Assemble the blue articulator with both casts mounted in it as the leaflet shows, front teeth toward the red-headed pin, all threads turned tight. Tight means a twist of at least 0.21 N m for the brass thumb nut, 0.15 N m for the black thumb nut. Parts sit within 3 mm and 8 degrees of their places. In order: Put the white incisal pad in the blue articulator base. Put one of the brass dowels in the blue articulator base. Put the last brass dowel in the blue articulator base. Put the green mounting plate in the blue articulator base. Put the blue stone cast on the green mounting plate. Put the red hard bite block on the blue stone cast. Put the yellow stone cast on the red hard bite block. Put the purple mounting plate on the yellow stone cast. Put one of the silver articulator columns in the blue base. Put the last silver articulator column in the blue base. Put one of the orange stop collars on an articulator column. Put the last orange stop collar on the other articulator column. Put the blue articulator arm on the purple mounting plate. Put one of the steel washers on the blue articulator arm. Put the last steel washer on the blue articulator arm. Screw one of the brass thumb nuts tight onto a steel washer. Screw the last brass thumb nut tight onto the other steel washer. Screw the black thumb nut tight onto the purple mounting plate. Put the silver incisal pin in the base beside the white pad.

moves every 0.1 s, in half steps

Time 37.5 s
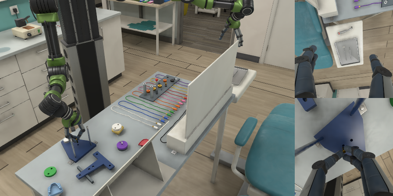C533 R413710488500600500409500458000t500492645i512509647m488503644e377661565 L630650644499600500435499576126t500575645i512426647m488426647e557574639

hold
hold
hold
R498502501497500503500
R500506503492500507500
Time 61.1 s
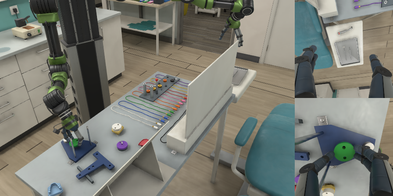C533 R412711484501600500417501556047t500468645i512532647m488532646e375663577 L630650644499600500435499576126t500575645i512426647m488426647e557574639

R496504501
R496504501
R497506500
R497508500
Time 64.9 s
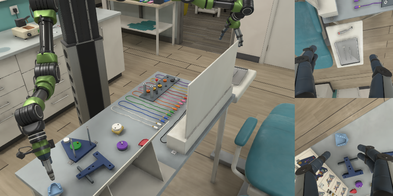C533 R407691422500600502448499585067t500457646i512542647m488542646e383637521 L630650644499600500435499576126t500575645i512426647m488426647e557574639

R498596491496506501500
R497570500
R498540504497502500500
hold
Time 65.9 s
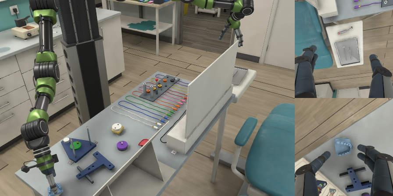C533 R407708420500600500451500587067t500457646i512542647m488542646e384635520 L630650644499600500435499576126t500575645i512426647m488426647e557574639

R496520501
R494540502500502500500
R494552502
R496546501t500504500i500496500m500496500
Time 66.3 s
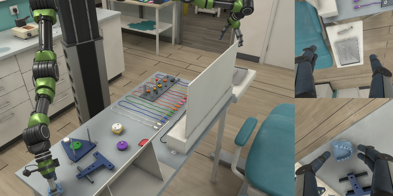C533 R406715420500600500452500588067t500457646i512542647m488542646e384633518 L630650644499600500435499576126t500575645i512426647m488426647e557574639

R496530501t500512500i500488500m500488500
Rt500505500i500496500m500496500
R497502503i500498500m500498500
Rt500501500i500499500m500499500
Rt500510498i500492499m500492499
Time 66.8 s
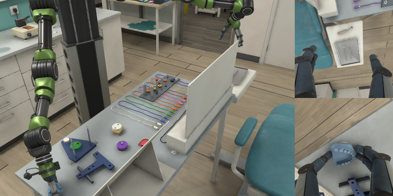C533 R406718420500600500452500588055t500463646i512536647m488536647e384630515 L630650644499600500435499576126t500575645i512426647m488426647e557574639

Rt500519496i500485498m500485498
Rt500501500i500499500m500499500
R498494501t500507499i500494499m500494499
R497482503t500515496i500488497m500487497
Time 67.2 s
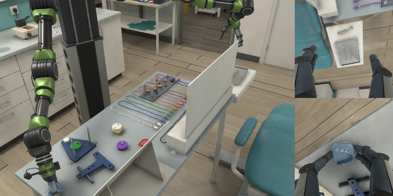C533 R406717420500600500452500588049t500467645i512533647m488533647e384630515 L630650644499600500435499576126t500575645i512426647m488426647e557574639

R497464505500498500500t500522494i500483496m500483496
R499438514500494500500
R499414527500490500500t500521494i500482496m500482496
R502400554500486500500
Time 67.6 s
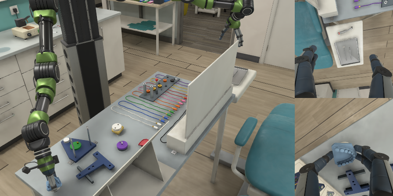C533 R406708422500600500450500586046t500469645i512532646m488532646e383637522 L630650644499600500435499576126t500575645i512426647m488426647e557574639

R503394580500484500500
R505400607502480499500
R507410624502478499500
R507424637503474500500
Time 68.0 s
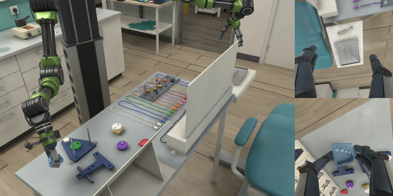C533 R408690439500600499440501580046t500469645i512532646m488532646e381649538 L630650644499600500435499576126t500575645i512426647m488426647e557574639

R507436642503474500500
R506454641503474500500
R506474638503476500500
R505500622503480500500
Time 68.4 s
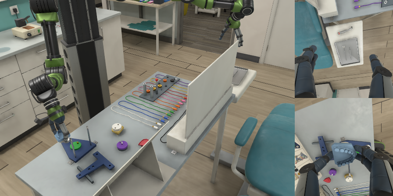C533 R409681464500600499428501569046t500469645i512532646m488532646e379658555 L630650644499600500435499576126t500575645i512426647m488426647e557574639

R505524604503482500500
R504554581503484500500
R503578564503486500500
R498598544502486499500
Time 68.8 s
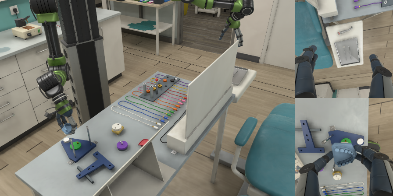C533 R411689481499600500421500562046t500469645i512532646m488532646e377662571 L630650644499600500435499576126t500575645i512426647m488426647e557574639

R498604528502488499500
R497592515502490499500
R498568507
R497538503
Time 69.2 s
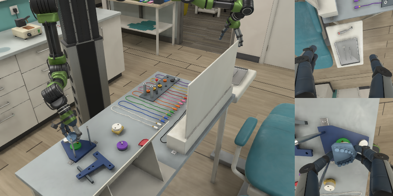C533 R411706484500600501417500556046t500469645i512532646m488532646e375663577 L630650644499600500435499576126t500575645i512426647m488426647e557574639

hold
hold
hold
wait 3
R499502498
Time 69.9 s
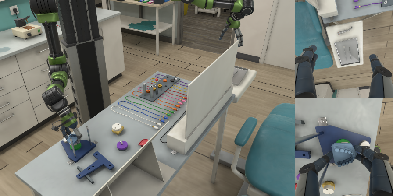C533 R411708484500600501417500556046t500469645i512532646m488532646e375663577 L630650644499600500435499576126t500575645i512426647m488426647e557574639

R502506499
R503508497
R502510499501500502500
R500510497
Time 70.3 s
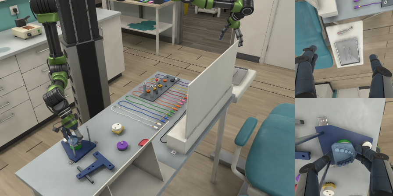C533 R412709484499600501417499556046t500469645i512532646m488532646e375663577 L630650644499600500435499576126t500575645i512426647m488426647e557574639

hold
R497504500
R498502501
R497504503
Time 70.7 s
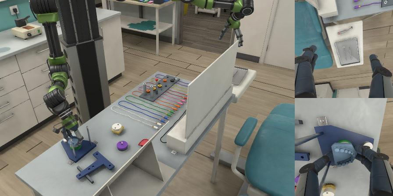C533 R412710484499600501417499556046t500469645i512532646m488532646e375663576 L630650644499600500435499576126t500575645i512426647m488426647e557574639

R498508501
R497510500
R497510500
R497506500
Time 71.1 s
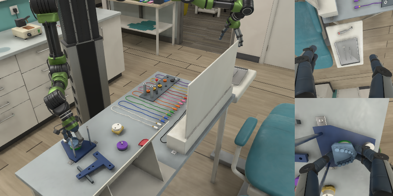C533 R412712484499600501417499556046t500469645i512532646m488532646e375663576 L630650644499600500435499576126t500575645i512426647m488426647e557574639

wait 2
Rt500516496i500487497m500486497
Rt500505499i500495499m500495499
Rt500499500i500501500m500501500
Rt500498500i500502500m500502500
Rt500497500i500503500m500503500
R498498501t500496500i500504500m500504500
R497480503t500491500i500508500m500508500
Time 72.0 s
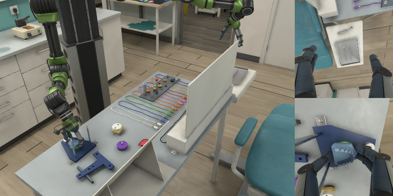C533 R412712484499600501417499556055t500464645i512536646m488536646e375663576 L630650644499600500435499576126t500575645i512426647m488426647e557574639

R498456501t500493500i500506500m500506500
R503426500
R511406501500498500500t500497500i500503500m500503500
R528400502m500502500
